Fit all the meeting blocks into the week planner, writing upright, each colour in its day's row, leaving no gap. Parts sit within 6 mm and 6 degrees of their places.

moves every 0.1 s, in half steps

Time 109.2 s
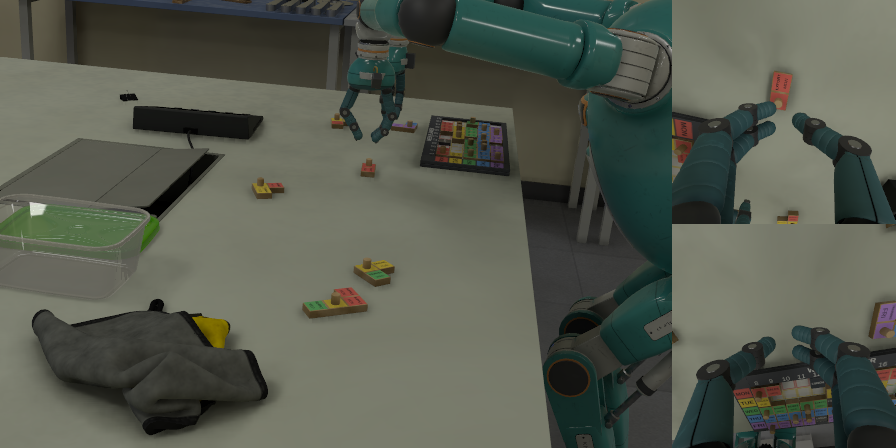C521 R529620719500600500530499595016t500483645i512516647m488516647e592564757 L514620674501600498400501493016t500517645i512484647m488484646e530553602

R467508375499486502500e448504406 L402504420501438503500
R466508372499484502500e455506396 L399500423501438503500
R468510373500484500500e459506382 L401506419499438502500
R467510375500484500500e470504374 L400506421501438503500
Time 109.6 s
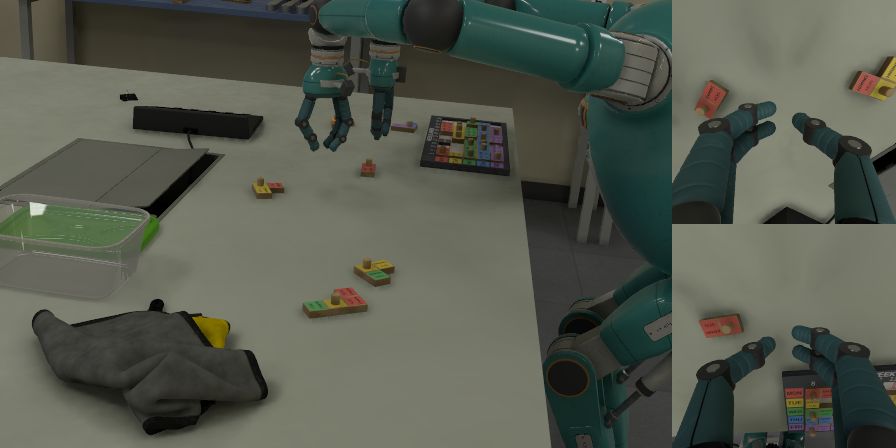C521 R522622691500600501519499598016t500483645i512516647m488516647e582565734 L492621656501600499415500448016t500517645i512484647m488484646e532553594

R472508393499488502500 L400508421501438503500
R480506425499492502500 L401510419501438503500
R488508459499494502500 L416510433499446502500
R494520484 L441512455499462502500
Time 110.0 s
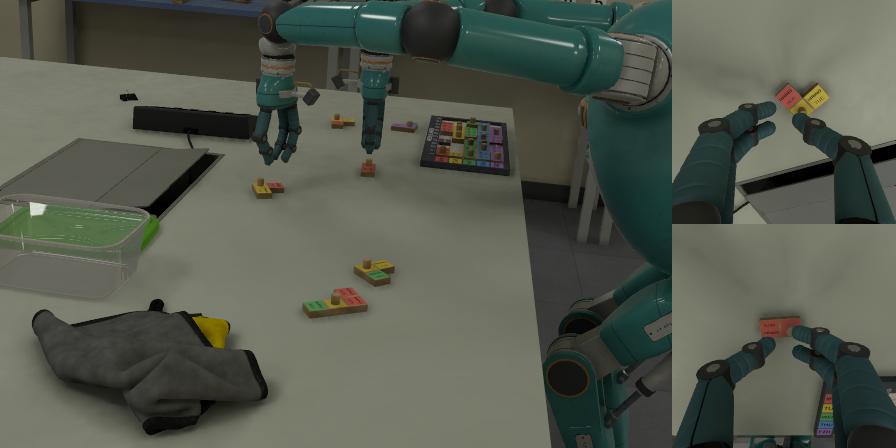C521 R517624673500600501512499599016t500483645i512516647m488516647e580566714 L471623639501600500446500416016t500517645i512484647m488484646e531557595

R499520497 L467516476499480502500
L486522492499492502500
L496518498
R500500500 L500510500
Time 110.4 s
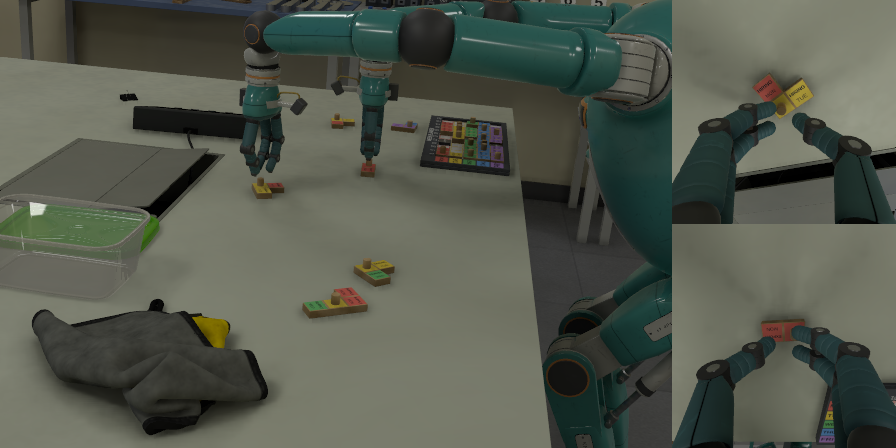C521 R517627673500600500512500599016t500483645i512516647m488516647e580568714 L466626636500600500455500411016t500517645i512484647m488484646e530560598

hold
hold
hold
R502500510 L499504502
